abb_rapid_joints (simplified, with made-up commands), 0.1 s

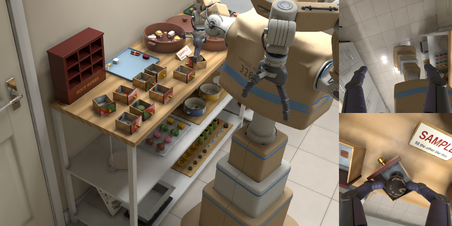R joints 24 131 -141 124 16 5 -154, -143 -528 43, 0 0 -100, -84 -54 0, 43, tips 0 -30 131, 0 29 131. L joints 163 -2 -147 78 -66 81 -123, 364 186 418, 0 0 -100, 0 -100 0, 126, tips 0 75 146, 0 -74 147. Torso joints 547. Base. Camera 1266 682 1158, -56 -55 -62, -72 69 4
T_ROB_R: MoveAbsJ [24.2,131.4,-140.8,123.9,16.4,4.9,-153.7], v10, fine, tool0;
T_ROB_R: g_MoveTo 42.8;
T_ROB_R: Set_thumb [0.0,-30.2,130.8];
T_ROB_R: Set_index [0.0,29.1,131.5];
T_ROB_L: MoveAbsJ [162.6,-1.7,-146.6,77.6,-66.0,80.9,-123.2], v10, fine, tool0;
T_ROB_L: g_MoveTo 126.1;
T_ROB_L: Set_thumb [0.0,74.5,146.0];
T_ROB_L: Set_index [0.0,-74.1,146.5];
Set_torso [547.4];
Set_base [0.0,0.0,0.0];

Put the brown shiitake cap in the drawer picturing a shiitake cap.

T_ROB_R: g_MoveTo 49.5;
T_ROB_R: Set_thumb [0.0,-34.2,131.8];
T_ROB_R: Set_index [0.0,33.1,131.5];
